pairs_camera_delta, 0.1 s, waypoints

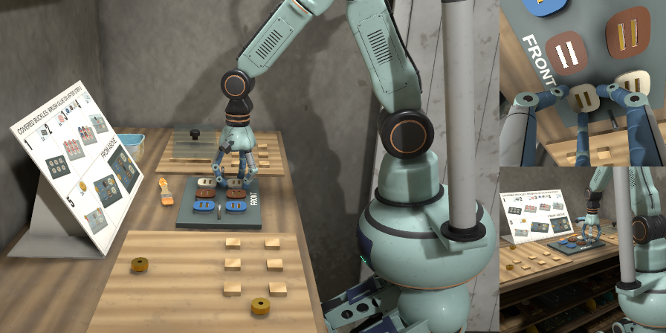R -33 36 1319, -2 94 33, -69 -26 67, 47, tips 0 -32 146, 28 15 146, -26 16 146. Base. Camera 539, 3 -93 -36

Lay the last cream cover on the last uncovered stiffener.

position x=+0 y=-1 z=+0 grip=-14 thumb thumb_x=+0 thumb_y=+3 thumb_z=-1 index index_x=-3 index_y=-2 index_z=-1 middle middle_x=+2 middle_y=-2 middle_z=-1 | base forward=+0 left=+0 turn_left=+0.0
